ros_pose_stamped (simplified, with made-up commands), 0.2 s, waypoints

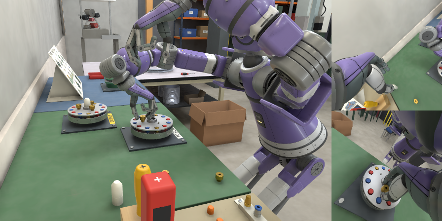R 518 -70 90, 0 0 -100, -100 -4 0, 27, tips 15 26 124, 24 67 125, 6 68 125, -10 41 66. L 555 203 342, 0 0 -100, -98 19 0, 44, tips 15 -17 124, 24 -77 126, 6 -76 125, -10 -40 66. Base. Camera 702 799 436, -28 -90 -34, -96 29 2
right_pose: {position: {x: 0.5178, y: -0.0705, z: 0.0902}, orientation: {x: 0.719, y: -0.695, z: -0.003, w: 0.001}}
right_gripper: {position: 0.0272}
right_thumb: {thumb_x: 0.0151, thumb_y: 0.0257, thumb_z: 0.1243}
right_index: {index_x: 0.0238, index_y: 0.0675, index_z: 0.1251}
right_middle: {middle_x: 0.0062, middle_y: 0.0682, middle_z: 0.1248}
right_ring: {ring_x: -0.0099, ring_y: 0.0406, ring_z: 0.0657}
left_pose: {position: {x: 0.5554, y: 0.2033, z: 0.3425}, orientation: {x: 0.635, y: -0.773, z: -0.001, w: 0.001}}
left_gripper: {position: 0.0441}
left_thumb: {thumb_x: 0.0151, thumb_y: -0.0172, thumb_z: 0.1245}
left_index: {index_x: 0.0240, index_y: -0.0765, index_z: 0.1260}
left_middle: {middle_x: 0.0064, middle_y: -0.0762, middle_z: 0.1254}
left_ring: {ring_x: -0.0099, ring_y: -0.0403, ring_z: 0.0661}
base: {forward: 0.0000, left: 0.0000, turn_left: 0.000}

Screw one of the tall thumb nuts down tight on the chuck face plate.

right_pose: {position: {x: 0.5183, y: -0.0704, z: 0.0883}, orientation: {x: 0.719, y: -0.695, z: -0.002, w: 0.000}}
right_gripper: {position: 0.0279}
right_thumb: {thumb_x: 0.0151, thumb_y: 0.0258, thumb_z: 0.1243}
right_index: {index_x: 0.0239, index_y: 0.0693, index_z: 0.1250}
right_middle: {middle_x: 0.0062, middle_y: 0.0681, middle_z: 0.1248}
right_ring: {ring_x: -0.0099, ring_y: 0.0406, ring_z: 0.0652}
left_pose: {position: {x: 0.5556, y: 0.2033, z: 0.3424}, orientation: {x: 0.635, y: -0.773, z: -0.002, w: 0.001}}
left_gripper: {position: 0.0442}
left_middle: {middle_x: 0.0064, middle_y: -0.0760, middle_z: 0.1254}
left_ring: {ring_x: -0.0099, ring_y: -0.0403, ring_z: 0.0662}
base: {forward: 0.0000, left: -0.0002, turn_left: 0.000}
